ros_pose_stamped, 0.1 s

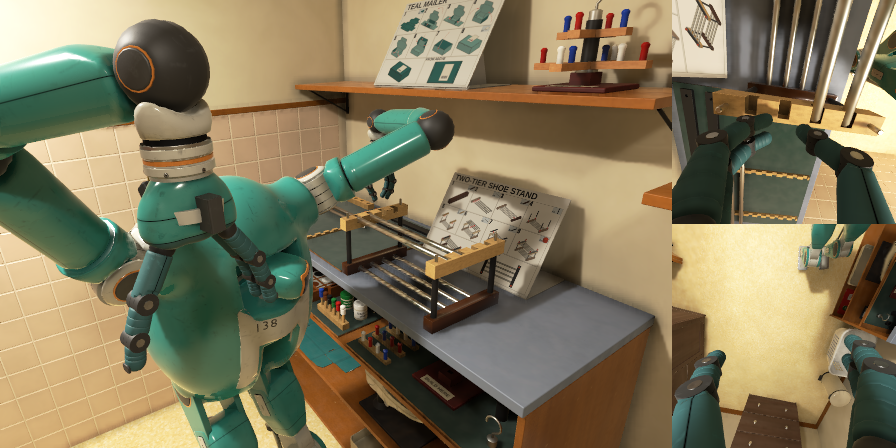R 401 -309 1252, 0 0 -100, -1 100 0, 126, tips 0 -75 146, 12 74 147, -12 74 147. L -10 585 1079, 0 0 -100, -21 -98 0, 26, tips 0 22 146, 12 -20 146, -12 -21 147. Base. Camera 743 -497 1485, -62 70 -36, 76 65 -4
right_pose: {position: {x: 0.4006, y: -0.3090, z: 1.2523}, orientation: {x: -0.005, y: 1.000, z: -0.001, w: 0.002}}
right_gripper: {position: 0.1261}
right_thumb: {thumb_x: 0.0000, thumb_y: -0.0749, thumb_z: 0.1456}
right_index: {index_x: 0.0115, index_y: 0.0736, index_z: 0.1467}
right_middle: {middle_x: -0.0115, middle_y: 0.0736, middle_z: 0.1467}
left_pose: {position: {x: -0.0099, y: 0.5853, z: 1.0789}, orientation: {x: -0.994, y: 0.107, z: -0.002, w: 0.002}}
left_gripper: {position: 0.0255}
left_thumb: {thumb_x: 0.0000, thumb_y: 0.0219, thumb_z: 0.1458}
left_index: {index_x: 0.0115, index_y: -0.0204, index_z: 0.1465}
left_middle: {middle_x: -0.0115, middle_y: -0.0210, middle_z: 0.1468}
base: {forward: 0.0000, left: 0.0000, turn_left: 0.000}

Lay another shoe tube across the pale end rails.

right_pose: {position: {x: 0.4001, y: -0.3083, z: 1.2526}, orientation: {x: -0.005, y: 1.000, z: -0.002, w: 0.002}}
left_pose: {position: {x: -0.0100, y: 0.5860, z: 1.0784}, orientation: {x: -0.994, y: 0.107, z: -0.002, w: 0.001}}
left_gripper: {position: 0.0253}
left_thumb: {thumb_x: 0.0000, thumb_y: 0.0211, thumb_z: 0.1458}
left_index: {index_x: 0.0115, index_y: -0.0197, index_z: 0.1464}
left_middle: {middle_x: -0.0115, middle_y: -0.0212, middle_z: 0.1468}
base: {forward: -0.0134, left: 0.0313, turn_left: 0.050}
